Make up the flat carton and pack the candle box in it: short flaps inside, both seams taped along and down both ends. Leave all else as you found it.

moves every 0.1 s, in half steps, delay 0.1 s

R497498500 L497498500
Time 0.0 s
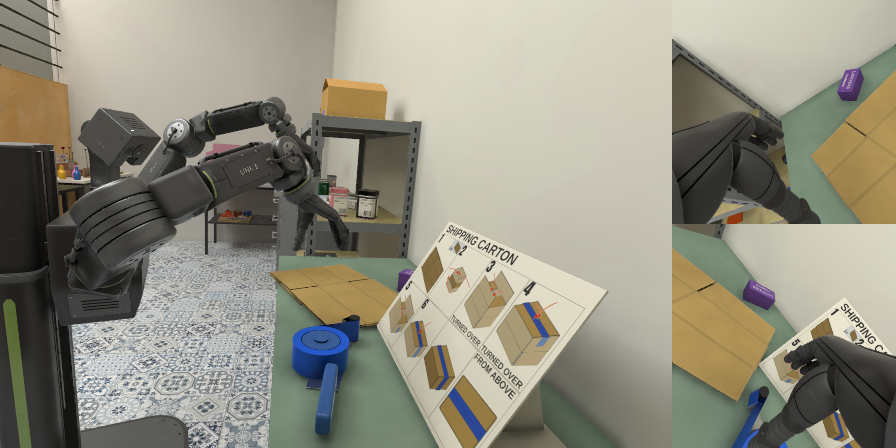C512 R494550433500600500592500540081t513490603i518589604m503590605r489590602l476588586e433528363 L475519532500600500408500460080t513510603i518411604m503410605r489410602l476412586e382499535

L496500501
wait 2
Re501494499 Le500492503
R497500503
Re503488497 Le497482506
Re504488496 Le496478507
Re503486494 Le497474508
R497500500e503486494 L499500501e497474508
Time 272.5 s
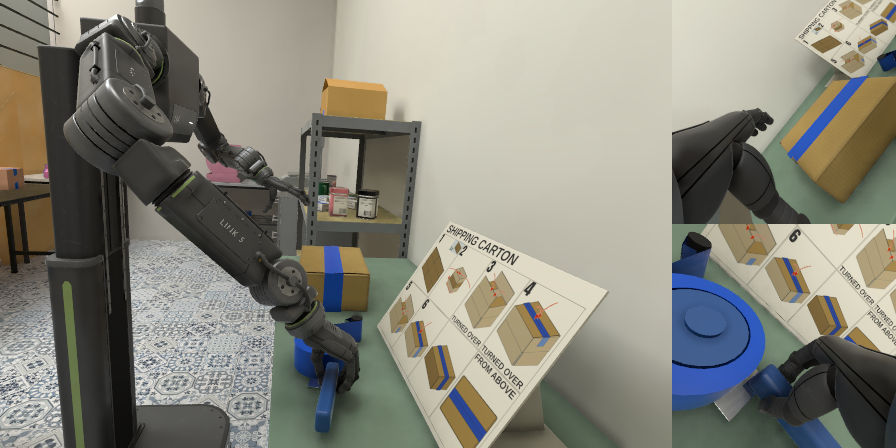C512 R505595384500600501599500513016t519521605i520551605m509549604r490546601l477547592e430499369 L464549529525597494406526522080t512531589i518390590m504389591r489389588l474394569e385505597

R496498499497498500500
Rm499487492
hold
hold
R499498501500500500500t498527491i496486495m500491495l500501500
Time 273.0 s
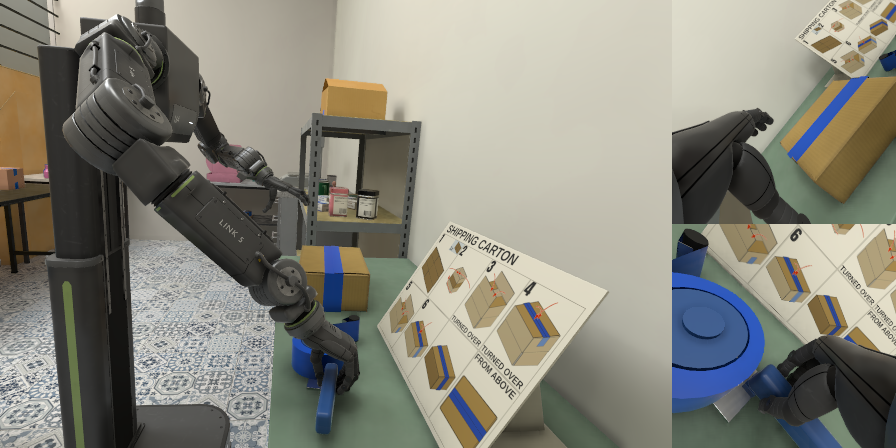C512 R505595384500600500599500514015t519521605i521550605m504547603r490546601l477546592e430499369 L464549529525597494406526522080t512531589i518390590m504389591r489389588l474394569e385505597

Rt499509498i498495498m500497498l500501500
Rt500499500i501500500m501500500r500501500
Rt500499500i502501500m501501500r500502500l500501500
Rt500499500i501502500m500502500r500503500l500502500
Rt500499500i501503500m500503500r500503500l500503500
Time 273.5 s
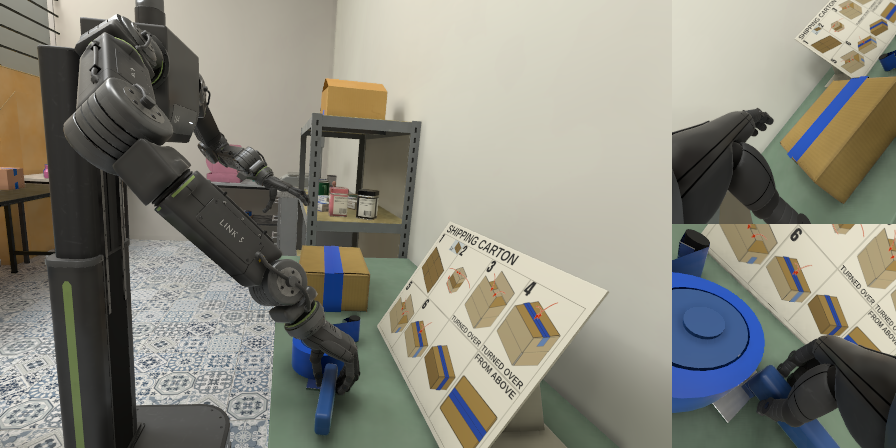C512 R505595384500600500599500514019t519518606i521552605m504548603r490546601l477547592e430499369 L464549529525597494406526522080t512531589i518390590m504389591r489389588l474394569e385505597

Rt499496499i500506500m500506501r500508501l500506500
Rt496493499i499511500m500513502r500510501l500513500
Rt495490499i498515500m500518502r500515501l500519500
Rt495489499i498516500m500519501r500517501l500522500
Ri498511500l501514500
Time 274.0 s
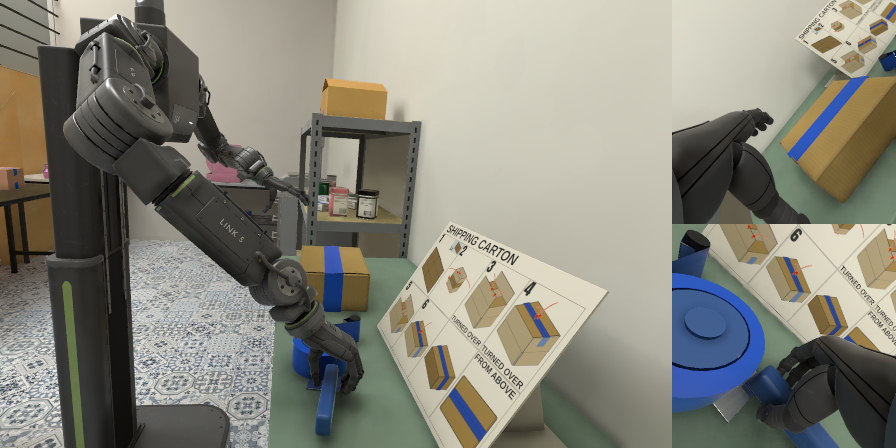C512 R505595384500600500599500514037t516512605i520563605m503561605r490558602l476560592e430499369 L464549529525597494406526522080t512531589i518390590m504389591r489389588l474394569e385505597

Rr500511500
Rt499499500i499502500l501502499
Ri499500500
hold
hold
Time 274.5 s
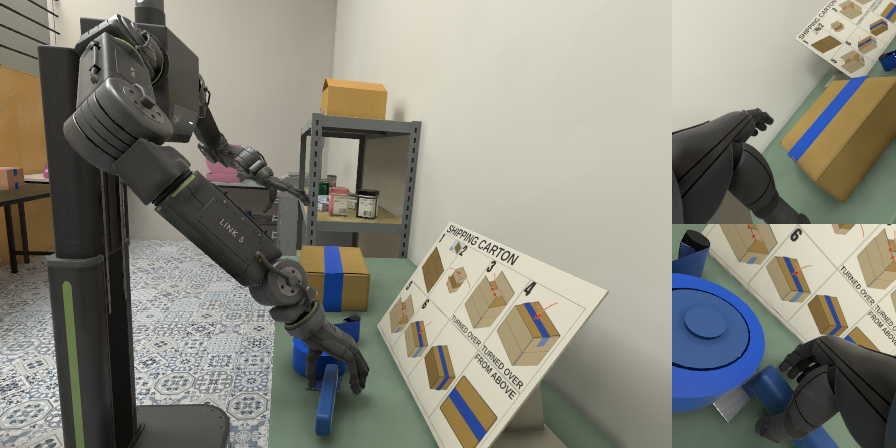C512 R505595384500600500599500514056t513505604i518574605m503573605r490574602l477573592e430499369 L464549529525597494406526522080t512531589i518390590m504389591r489389588l474394569e385505597

hold
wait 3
R497444500
R494390500
R484344499
R473330499
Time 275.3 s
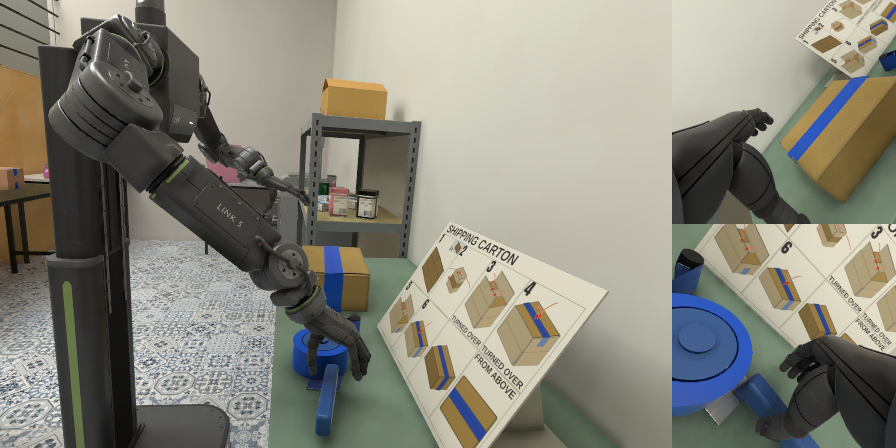C512 R505586383500600500599500514056t513505604i518573605m503573605r490574602l478572592e428495366 L464549529525597494406526522080t512531589i518390590m504389591r489389588l474394569e385505597

R463326497
R462336499
R469380500
R482432502
R490472501
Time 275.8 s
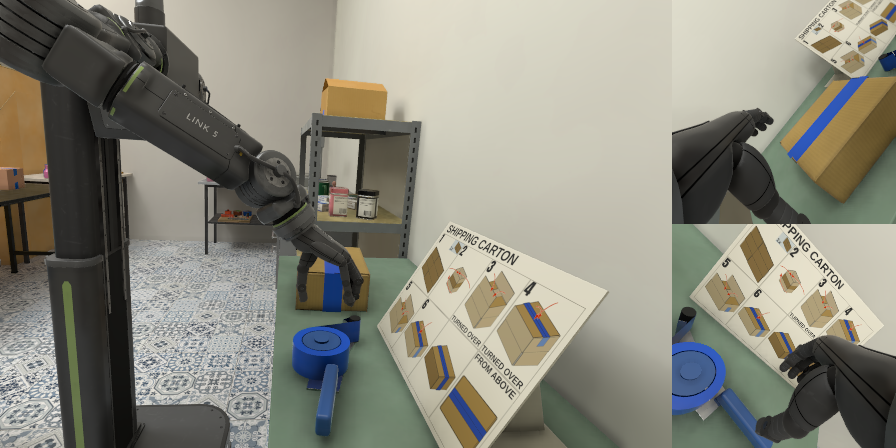C512 R499556383500600499599500514056t513505604i518573605m503573605r490574602l478572592e417474355 L464549529525597494406526522080t512531589i518390590m504389591r489389588l474394569e385505597

hold
hold
hold
hold
hold
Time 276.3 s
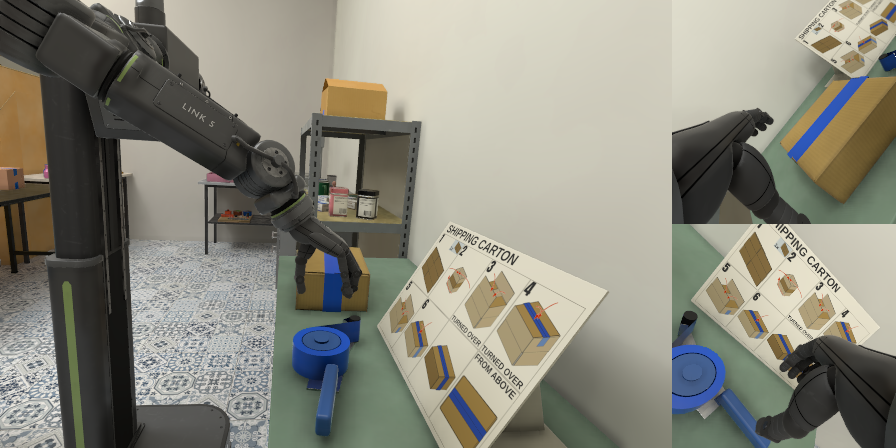C512 R499554383500600500599500514056t513505604i518573605m503573605r490574602l478572592e416472355 L464549529525597494406526522080t512531589i518390590m504389591r489389588l474394569e385505597

hold
hold
hold
hold
hold
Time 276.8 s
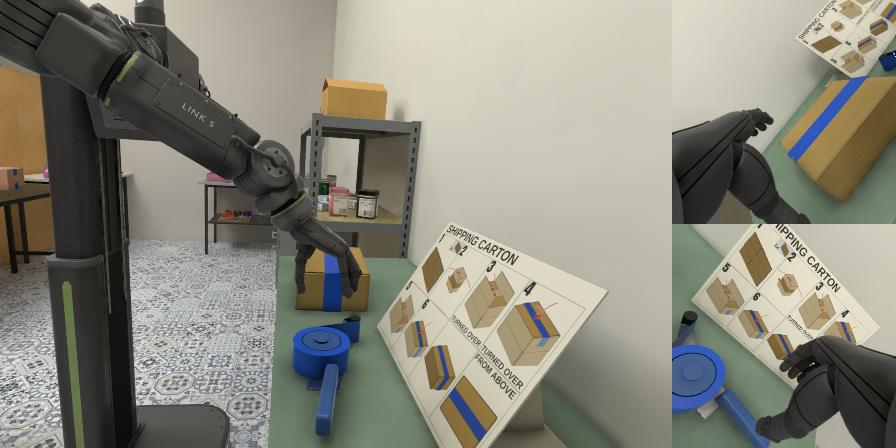C512 R499554383500600500599500514056t513505604i518573605m503573605r490574602l478572592e416472355 L464549529525597494406526522080t512531589i518390590m504389591r489389588l474394569e385505597

done
